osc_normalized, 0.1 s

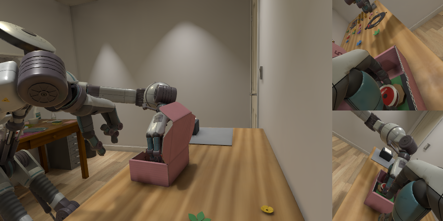R 688 -249 179, 5 26 -96, 13 96 26, 21, tips 21 29 154, 23 87 155, 9 55 93. L 752 -24 54, 7 1 -100, -6 100 0, 48, tips 21 -23 153, 30 -90 154, 6 -92 154. Base. Camera 1033 -727 351, -32 93 -16, 95 32 -6

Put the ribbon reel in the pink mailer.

[0.000, 0.000, 0.000, 0.000, 0.000, 0.000, 0.65, 0.000, 0.000, 0.000, 0.000, 0.000, 0.000, 0.000, 0.000, 0.000, 0.000, 0.000, 0.000, 0.000, 0.000, 0.000, 0.43, -0.003, 0.040, 0.006, 0.001, -0.020, 0.004, 0.000, -0.010, 0.003, 0.000, 0.000, 0.000]
